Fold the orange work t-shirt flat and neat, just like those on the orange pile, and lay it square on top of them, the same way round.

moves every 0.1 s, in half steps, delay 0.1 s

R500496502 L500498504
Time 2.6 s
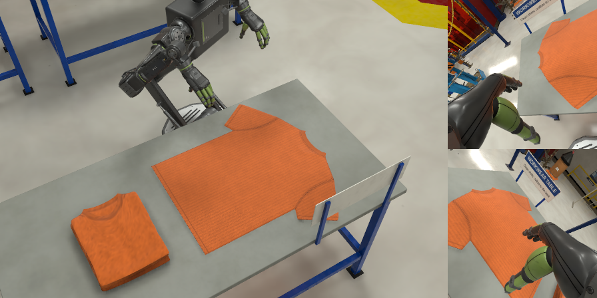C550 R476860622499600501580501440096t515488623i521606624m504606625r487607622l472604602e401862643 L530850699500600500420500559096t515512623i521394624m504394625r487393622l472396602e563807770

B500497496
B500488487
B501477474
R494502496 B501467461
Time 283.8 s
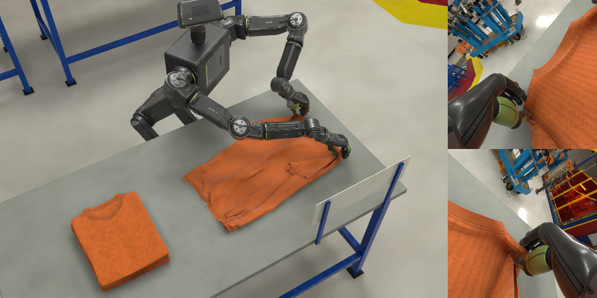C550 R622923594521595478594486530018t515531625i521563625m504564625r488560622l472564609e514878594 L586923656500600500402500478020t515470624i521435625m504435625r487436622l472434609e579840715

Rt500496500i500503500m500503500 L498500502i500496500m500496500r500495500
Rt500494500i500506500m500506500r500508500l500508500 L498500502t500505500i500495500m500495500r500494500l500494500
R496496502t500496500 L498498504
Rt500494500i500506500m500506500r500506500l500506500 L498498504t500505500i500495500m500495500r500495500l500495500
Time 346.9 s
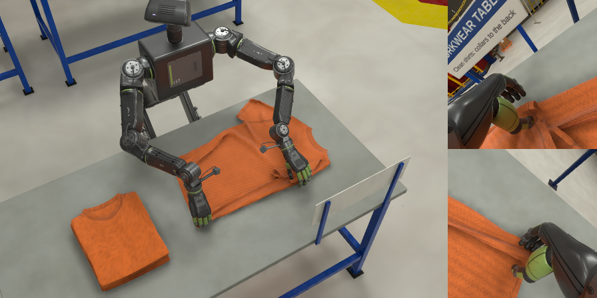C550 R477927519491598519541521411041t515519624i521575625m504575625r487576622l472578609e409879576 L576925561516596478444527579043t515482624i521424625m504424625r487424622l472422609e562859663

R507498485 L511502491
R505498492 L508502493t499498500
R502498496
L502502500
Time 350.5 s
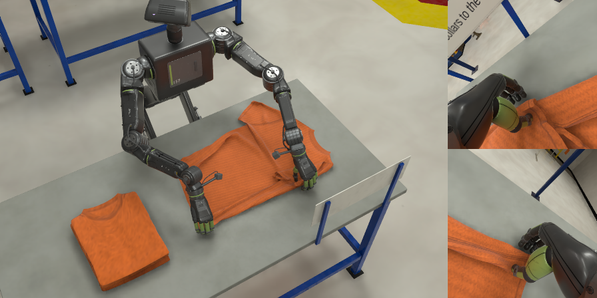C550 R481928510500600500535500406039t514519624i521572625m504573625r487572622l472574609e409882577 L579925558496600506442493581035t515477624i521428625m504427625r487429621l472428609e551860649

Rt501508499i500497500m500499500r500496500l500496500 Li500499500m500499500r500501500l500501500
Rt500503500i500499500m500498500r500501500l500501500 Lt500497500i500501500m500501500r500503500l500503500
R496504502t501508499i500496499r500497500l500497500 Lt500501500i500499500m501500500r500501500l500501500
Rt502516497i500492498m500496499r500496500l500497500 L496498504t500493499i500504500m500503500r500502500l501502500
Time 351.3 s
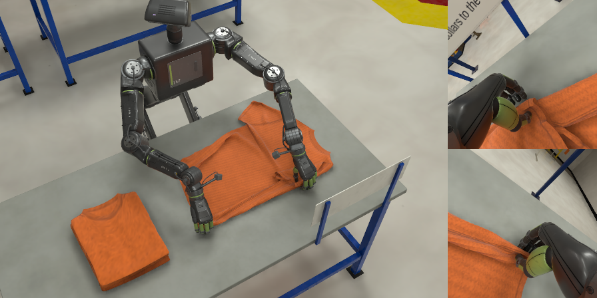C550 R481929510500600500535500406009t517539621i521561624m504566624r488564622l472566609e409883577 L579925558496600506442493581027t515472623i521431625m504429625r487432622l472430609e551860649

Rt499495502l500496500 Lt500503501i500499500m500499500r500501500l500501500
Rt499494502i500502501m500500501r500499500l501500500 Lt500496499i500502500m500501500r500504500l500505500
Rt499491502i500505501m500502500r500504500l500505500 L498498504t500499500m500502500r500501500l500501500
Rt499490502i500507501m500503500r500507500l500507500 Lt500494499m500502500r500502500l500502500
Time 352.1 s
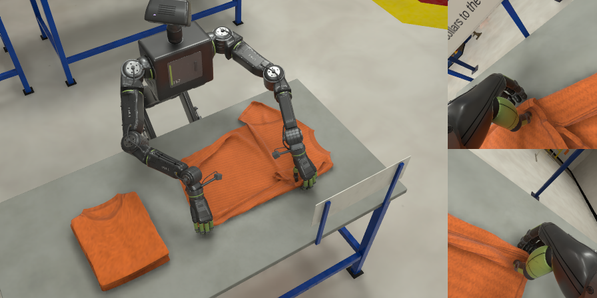C550 R481929510500600500535500406025t515528624i521568625m504568625r488568622l472570609e409882577 L579925558496600506442493581027t515474624i521431626m504431625r487432622l472430609e551860650

Lt500498501m500503500r500501500l500501500
R498502504 Lt500494499i500506499m500503499r500505500l500505500
Lt500501500i500501500m500501500r500499500l500499500
Rt500503500i500498500r500495500l500494500 Lt500499500i500501500r500504500l500504500
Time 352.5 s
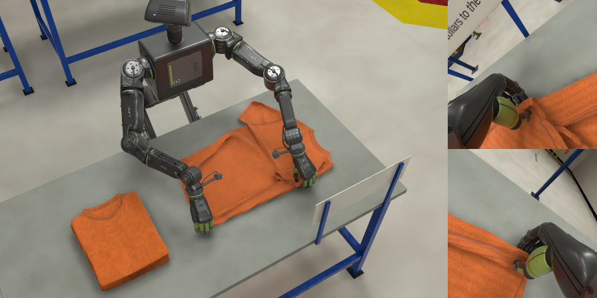C550 R481929510500600500535500406023t515528624i521566625m504566625r488566622l472569609e408882577 L579925559496600506442493581019t515469624i521436625m504434625r487436622l472434609e552860650

R498502504t501511497i500493498m500497499 L496496504t500494499i500503499m500502500
Rt502520494i500489497m500495498 Lt501487497i500507498m500504499
Rm500495498r500498500l501498500 Lt501486496i500507498m500505499r500502500l500502500
Rt501508498m500497500r500498500l500498500 Lt500494498i500503499m500503499r500502500l500502500
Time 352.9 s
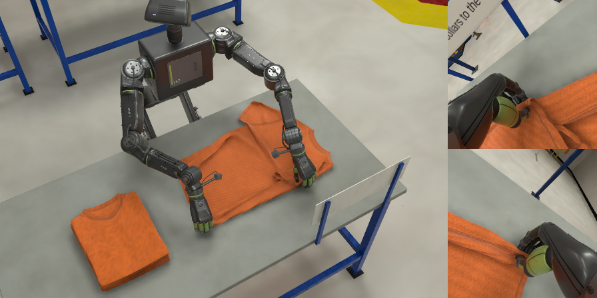C550 R481929510500600500535500406002t517543620i521558623m504562623r488561622l472563609e408883577 L578925559496600506442493581004t516459621i521442624m504437624r487439622l472437609e552859650

Rt500504499m500498500r500497500 Lt500498500i500502500m500502500r500503500l500503500
Ri499496499m500498500l500498500 L498498504i500501500
Rt500506498i499494499m500497500r500498500l500498500 Lt500497500i500503500m500502500
R500498504t501509496i499492498m500496499r500498500 L498498504t501491497i499506499m500504499r500502500l501502500
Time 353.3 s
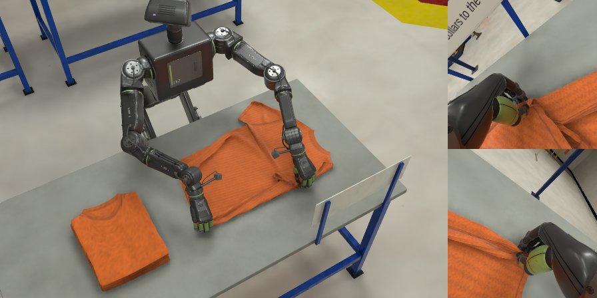C550 R481929510500600500535500406001t516543621i521559624m504560624r488559622l472561609e408883577 L578925559496600506442493581002t516458622i521442624m504439624r487442622l472440609e552859650

R498498504t501510496i500491497r500498500l500498500 L496498504t501490496i499507498m500504499r500502500
R498498504t501511496i500491497m500496499r500498500l500498500 Lt501488495i499509497m500504499r500503500l500502500
L498498506t501489495l500502500
Rt501511495i499490497r500499500 Lt501490496i500508497
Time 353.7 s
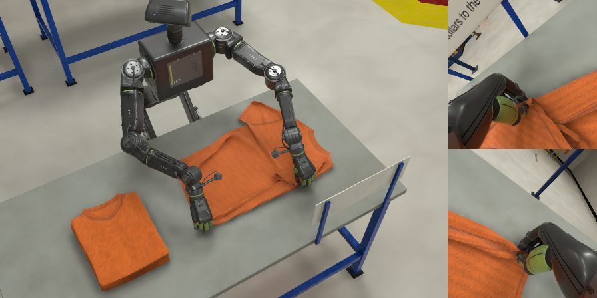C550 R481929511500600500535500406000t516544621i521558624m504558624r488556622l472558609e408883577 L578925559496600506442493581000t516457622i520443624m504442624r487445622l472442609e552859651

Rt501511496r500498500l501498500 Lt501492497i500507498
Rm501496499 Lt501490496i500508497r500501500l500501500
Rt501512495i500489496 Lt501486495i500510497m500504499
Rt501513494r500499500l500499500 L496498504t501486494
R498498504i500488496m500496498 Lt501485494i499511496
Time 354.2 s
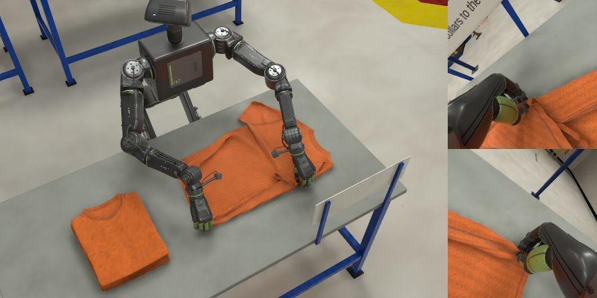C550 R481929511500600500535500406000t516544621i521558625m504557624r488554622l473556609e408883577 L578925560496600506442493582000t516457622i521442625m504443624r487446622l472444609e553859651

L498496504i499512496m500505499r500501500l500501500
Lm500505498
Rm500495499 Lt502485494r500501500l500501500
Rt501514494r500499500l500499500 Lt502484493i499513495r500501500l500501500
Lr500501500l500501500
Ri499488496
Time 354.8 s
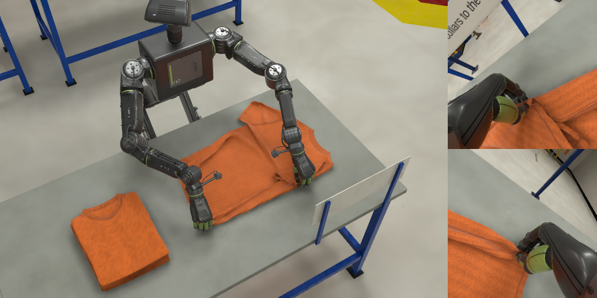C550 R481929511500600500535500406000t517544622i521558625m504557625r488553622l472555609e408883577 L578925560496600506442493581000t516457622i522442625m503444624r487448622l472446609e553859651

Ri499487496r500499500
Rt501515494m501495498l500499500
R498500502
Rt501516493i499487495m500495498r500499500
R498498502l500499500 L498496504
R498496502 L498494504498500500500
R498492504498500500500 L500488504496500498500
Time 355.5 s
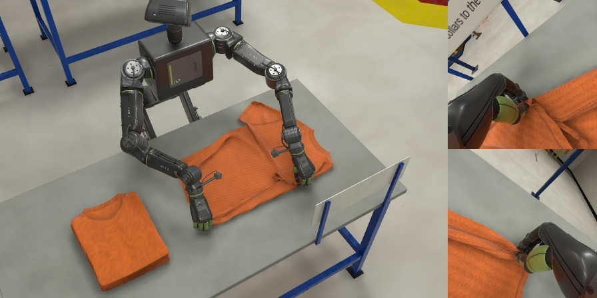C550 R481929511500600500535500406000t516544622i520557626m504556625r488551622l472553610e408883577 L578925560496600505442493581000t516457622i522442625m503444624r487448622l472446609e554859652

R496486504496498498500 L502480506496500498500
R496480506496498498500 L505470508496500496500
R496474506494496498500 L507464512494502494500
R496472506494496496500 L507460514492502495500
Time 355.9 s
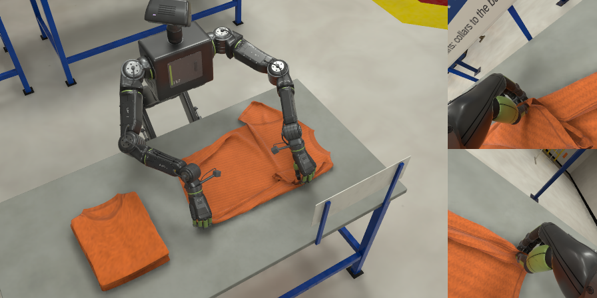C550 R480926512501600497537497407000t516544622i520557626m504556625r488551622l472553609e406883577 L579920561498600502443497582000t516456622i522442625m503444624r487448622l472446609e556856654

R496474506494496496500 L509456513492502495500
R496474506494496498500 L509456513492502495500
R496474506494496498500m501495498 L511454515492502495500
R498474506496496496500 L511452517492502497500
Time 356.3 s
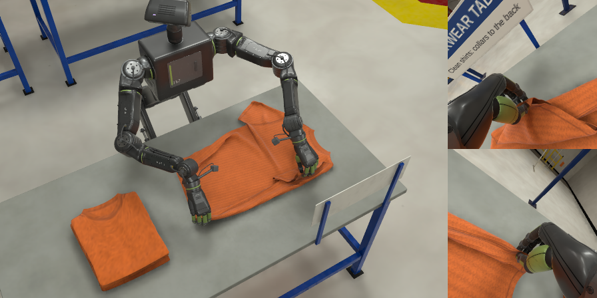C550 R480920513503600492540491409000t516544622i520557626m504556625r488551622l472553609e401882576 L581910563503600495444506583000t516456622i522442625m503444624r487448622l472446609e562850662

R496474506496496496500e488490497 L511448517492500497500
R496476504494496498500e488490497 L511452517494500494500
R498480504494498498500 L509460515496502494500
R498486504498498498500 L507470512496502498500
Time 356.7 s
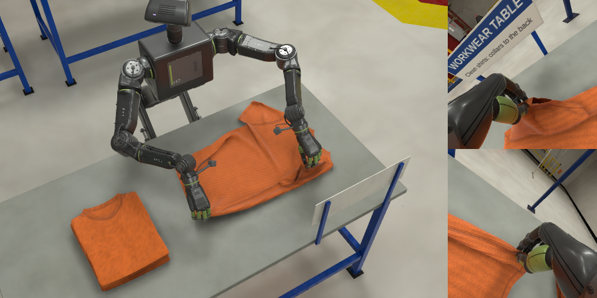C550 R479915513505599488542487410000t516544622i520557626m504556625r488551622l472553609e398880576 L584900566507599490445512583000t516456622i522442625m503444624r487448622l472446609e565846668

R498488504 L505480508
R498494502 L502488506
R498498502498500500500 L500494504500500498500
hold
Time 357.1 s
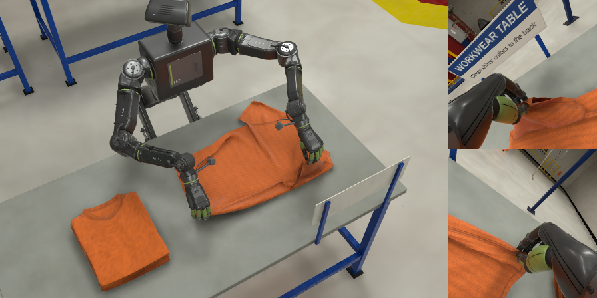C550 R479914513506599488542486410000t516544622i520557626m504556625r488551622l472553609e398880576 L585898567507599489445514583000t516456622i522442625m503444624r487448622l472446609e566844670

R498498502
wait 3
L498496502
R498496504 L498494504
R498494506 L498490506498500500500
R496492506 L499486508
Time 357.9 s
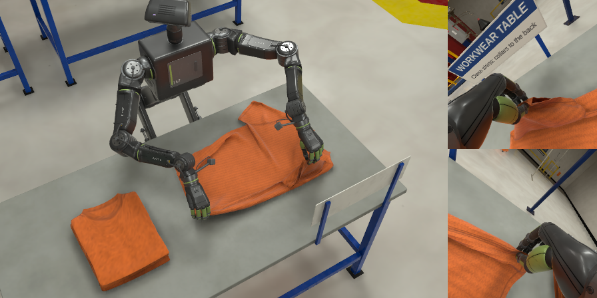C550 R479914513506599487542486411000t516544622i520557626m504556625r488551622l472553609e397880576 L585897567508599489446514583000t516456622i522442625m503444624r487448622l472446609e566844670

R497490508498498498500 L501482510e500486506
R495488510 L499480514498502498500
R493486513 L499476518
R493484517498500498500 L499472520498500498500
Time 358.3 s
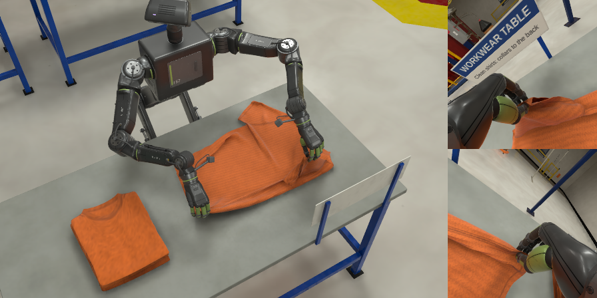C550 R479912515507599487543485411000t516544622i520557626m504556625r488551622l472553609e396880576 L585894569508599487446515583000t516456622i522442625m503444624r487448622l472446609e567842673

R493482519496498498500 L498466522
R491478521 L498462526498502498500
R490474525498498498500 L496458530496504498500
R490470527496498498500 L494454534496502498500
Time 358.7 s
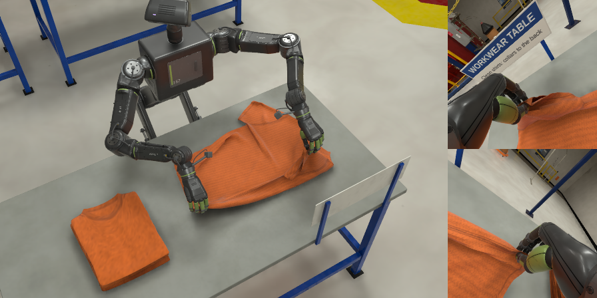C550 R477908519508598485544483412000t516544622i520557626m504556625r488551622l472553609e391880576 L585886575509598485447518583000t516456622i522442625m503444624r487448622l472446609e570838681

R486468529496498498500 L495452536
R486466531498496498500 L493450539498502498500
R484466533498496498500 L489448541496502498500
R484462535496498498500 L487446541496502498500
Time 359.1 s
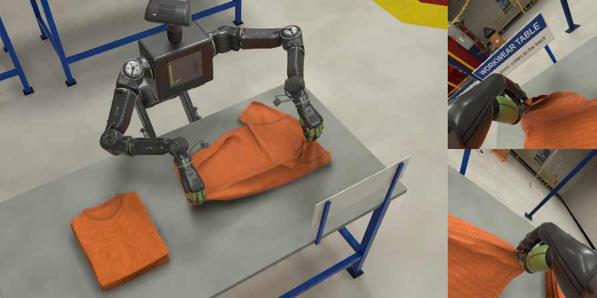C550 R475902525510598482546480413000t516544622i520557626m504556625r488551622l472553609e386878577 L584876583511598482449521583000t516456622i522442625m503444624r487448622l472446609e571835690

R483458537496498498500 L487446543498502498500
R483458537498498498500 L487446545498502498500
R483456537498498498500e478480500 L485444545496502498500
R483454537496496496500 L483442545496502498500
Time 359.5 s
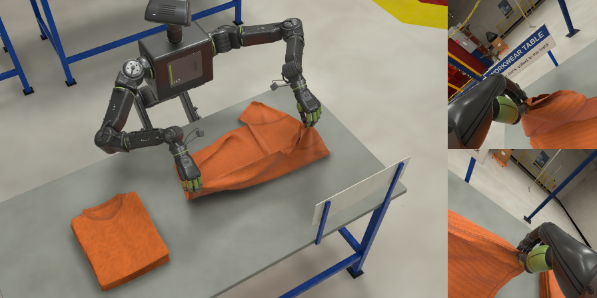C550 R471894532511597480546477414000t516544622i520557626m504556625r488551622l472553609e382877577 L581866591512597480450523583000t516456622i522442625m503444624r487448622l472446609e572833697

R479452540 L483440547498502498500
R479450542498498498500t501516493 L481438547498504498500
R479446542496498498500 L479438548498504498500
R479446542496496498500 L479438550496502498500
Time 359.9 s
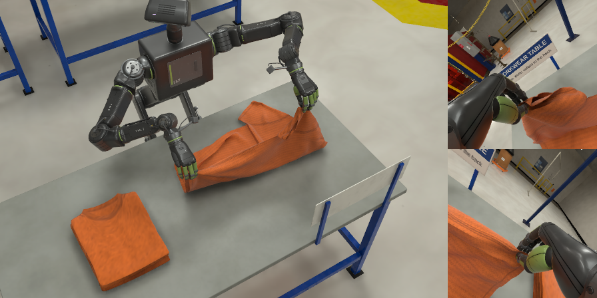C550 R467882542514596477548473416000t516544622i520557626m504556625r488551622l472553609e377871577 L577851602513596476452527584000t516456622i522442625m503444624r487448622l472446609e572831708

R479446542 L479436550496502498500e492484535
R477442544498498498500 L478432552498502496500
R475440546496498498500 L476432552498502498500
R475436546496496498500 L476430552498502498500
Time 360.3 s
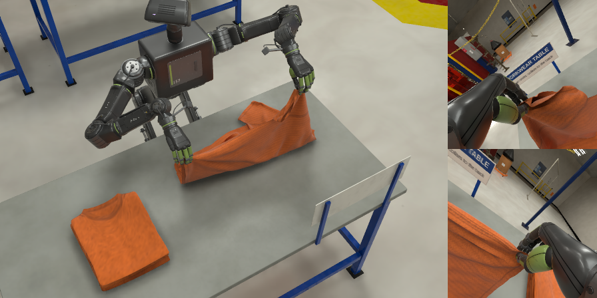C550 R463872550516595475549470418000t516544622i520557626m504556625r488551622l472553609e375868577 L573839611514595474454530583000t516456622i522442625m504444624r487448622l472446609e571829714

R475436546498496498500 L476430552498502498500
R475434546498498498500e498462496 L475428550496502498500
R475430546496498498500e502456496 L474426552496502498500
R473428548496498498500e502454496 L474424554498502498500
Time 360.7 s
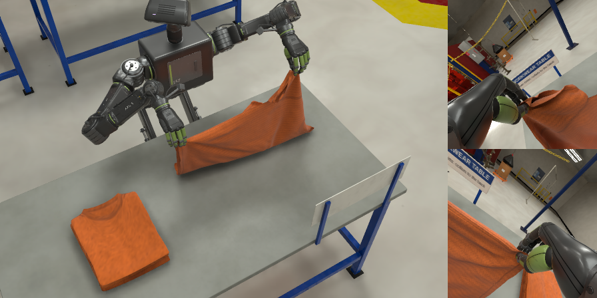C550 R458858560518594472550467420000t516544622i520557626m504556625r488551622l472553609e374861577 L568824622515594471455533583000t516456622i522442625m504444624r487448622l472446609e569826719

R473426550498498498500e492440503 L472422552498502498500e494488504
R473424548498496498500e481422511 L472418552496502498500e487470509
R471420548498496498500e473416520 L472418552498502496500e481462513
R472418550498498498500e474416524 L470416554498502496500e480462507
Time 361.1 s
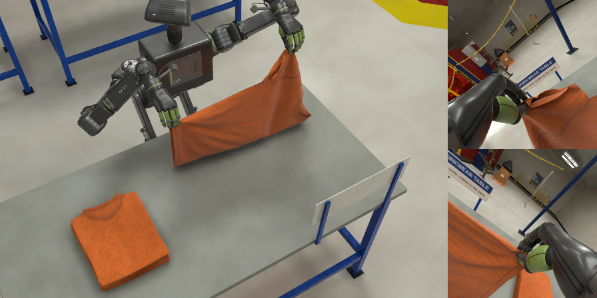C550 R452839571520593470551464422000t516544622i520557626m504556625r488551622l472553609e370843578 L562805635516593467457536583000t516456622i522442625m504445624r487448622l472446609e566819722

R472420550496498498500e476422530 L470416552496502498500e480462501
R473420548496496498500e476426534 L473416550
R475422542498498498500e478434536 L475422544498500498500
R477426538498498498500e482442535 L475428540498502498500
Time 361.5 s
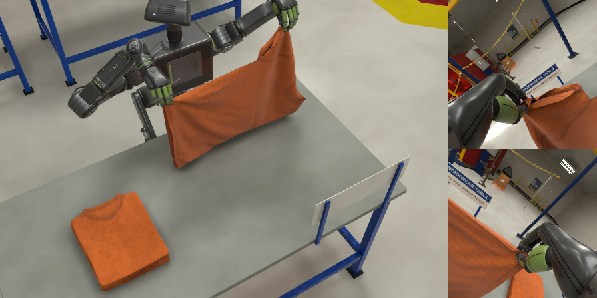C550 R447824580522592468552461424000t516544622i520557626m504556625r488551622l472553609e366830583 L557789645517592465459539582000t516456622i522442625m504445624r487448622l472446609e562813723

R478434536498498498500e488452531 L478434536498502498500
R480442531498498498500e492460527 L482440531498500498500
R484450525498498498500e492466525 L486450525498500498500
R487458521e495472520 L487456521498502498500
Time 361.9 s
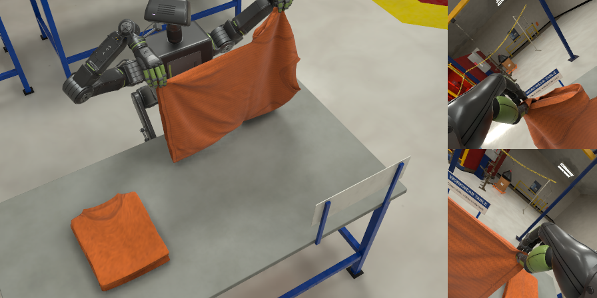C550 R442808589524591467552459425000t516544622i520557626m504556625r488551622l472553609e363817592 L551773654517591463460541582000t516456622i522442625m504445624r487448622l472446609e555803722

R491464517e497476518 L489464517
R493472513498498500500e493480519 L491472513498500498500
R495480508e493486515 L494480506
R496488504 L496488504
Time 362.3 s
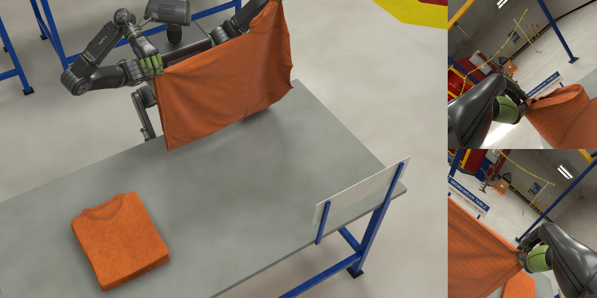C550 R440801592524591466553458426000t516544622i520557626m504556625r488551622l472553609e362813595 L549766657518591462461542582000t516456622i522442625m504445624r487448622l472446609e552800721

hold
R500498500
hold
L500498500
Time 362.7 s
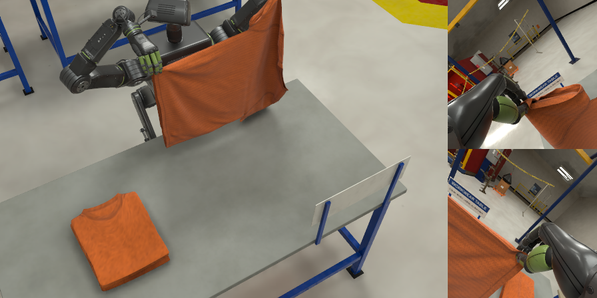C550 R439800593524591466553458426000t516544622i520557626m504556625r488551622l472553609e362812596 L549765658518591462461542582000t516456622i522442625m504445624r487448622l472446609e552799721

hold
hold
R500500498 L500498498
hold
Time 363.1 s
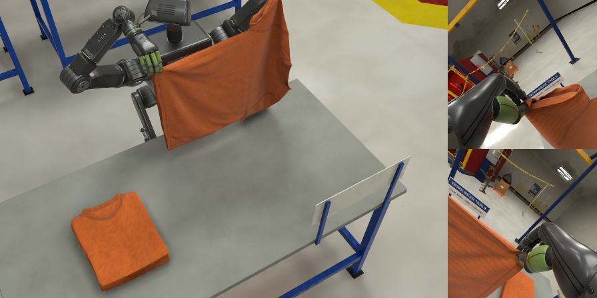C550 R439800593524591466553458426000t516544622i520557626m504556625r488551622l472553609e362812596 L549765658518591462461542582000t516456622i522442625m504445624r487448622l472446609e552799721

R500500498
hold
hold
L500498500
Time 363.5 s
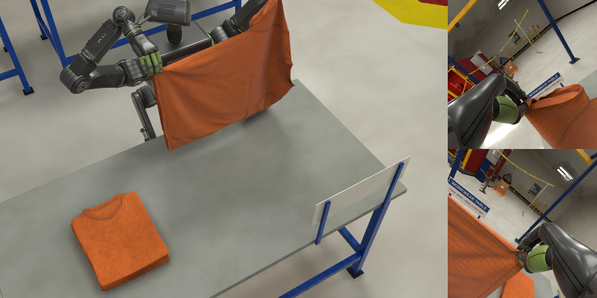C550 R439800593524591466553458426000t516544622i520557626m504556625r488551622l472553609e362812596 L549765657518591462461542582000t516456622i522442625m504445624r487448622l472446609e552799721

hold
hold
hold
hold
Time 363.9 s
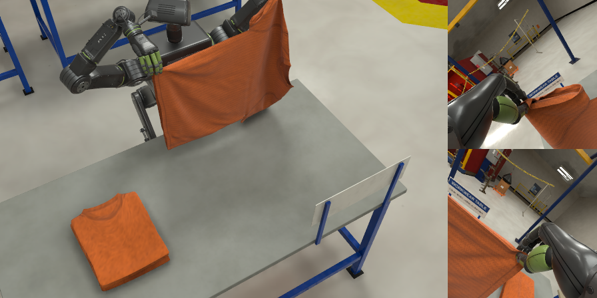C550 R439800593524591466553458426000t516544622i520557626m504556625r488551622l472553609e362812596 L549765657518591462461542582000t516456622i522442625m504445624r487448622l472446609e552799721

hold
R500502500 L500500500
R500504500 L498504502
R498506500 L498508502
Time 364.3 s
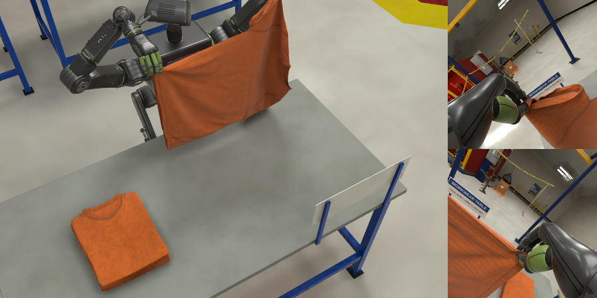C550 R439800593524591466553458426000t516544622i520557626m504556625r488551622l472553609e362812596 L549765657518591462461542582000t516456622i522442625m504445624r487448622l472446609e552799721

R498510502 L498510502
R498514502 L498512502
R500516500502500500500 L500516500
R500518500 L502520498
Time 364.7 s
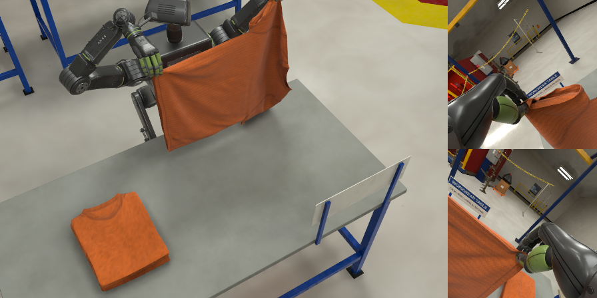C550 R439803593524591466553458426000t516544622i520557626m504556625r488551622l472553609e361814595 L549768658518590462461543582000t516456622i522442625m504445624r487448622l472446609e553801722

R502524496502500502500 L502524496
R503528492 L504528494
R505532490 L505530490
R507534487 L507532487
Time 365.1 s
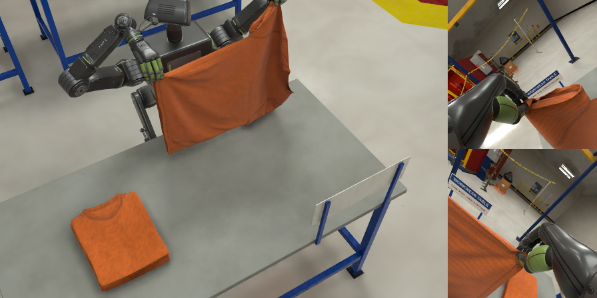C550 R440808592524591467553459426000t516544622i520557626m504556625r488551622l472553609e360816594 L549773657518590462461543582000t516456622i522442625m504445624r487448622l472446609e556805724

R509536483502500502500 L509536483
R511536479 L513538481
R514538475 L514538477
R516540475502500500500 L516538473
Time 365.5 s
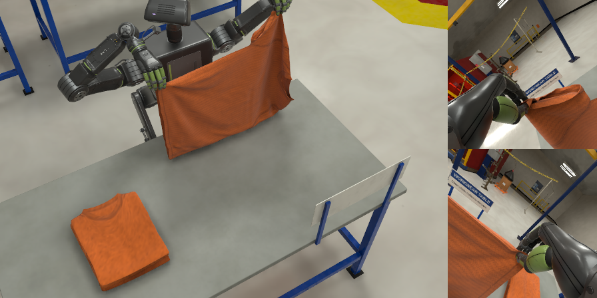C550 R442817588523592468554460425000t516544622i520557626m504556625r488551622l472553609e358822592 L552783653518590462461543582000t516456622i522442625m504445624r487448622l472446609e561812725

R516540471 L518542471
R518542467500500502500 L518542469
R520544465 L520544467e510522505
R521546462502500500500 L521546462
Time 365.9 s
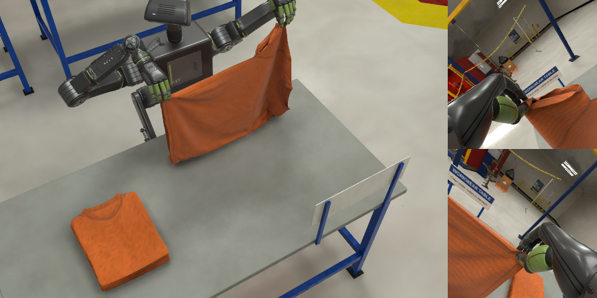C550 R446826582522592469554461425000t516544622i520557626m504556625r488551622l472553609e358826590 L555791647518591462461542582000t516456622i522442625m504445624r487448622l472446609e564817725

R521546460e500520494 L521546460
R523546458e500518494 L523548458
R525548456500500502500 L525550456
R527552454502500502500 L527552454
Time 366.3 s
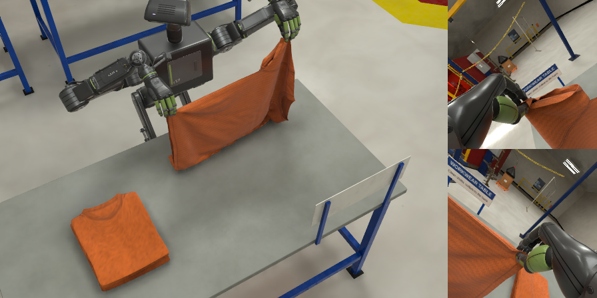C550 R451838572522593470554463425000t516544622i520557626m504556625r488551622l472553609e358832588 L561803637518591462461542582000t516456622i522442625m504445624r487448622l472446609e567823725

R528552450 L529552452
R528552448 L530554448
R528554448500502500500 L530556446
R530556446 L530556446
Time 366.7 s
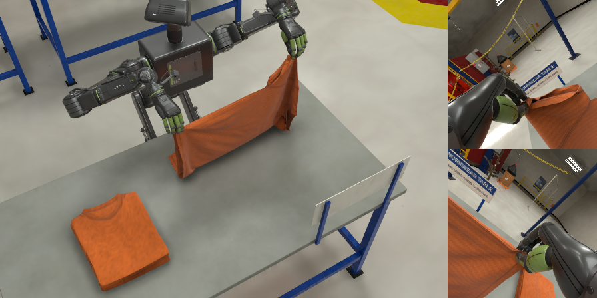C550 R457849563521593471555464424000t517544622i520557626m504556625r488551622l472553609e361836585 L567814627518591462461542582000t516456622i522442625m504445624r487448622l472446609e569827723

R532556446502500500500 L532558446
R534558443e523518484 L534560441e507510481
R534558441500500500500e527516484 L534560439e506506477
R534560439500500500500e531520482 L534560439
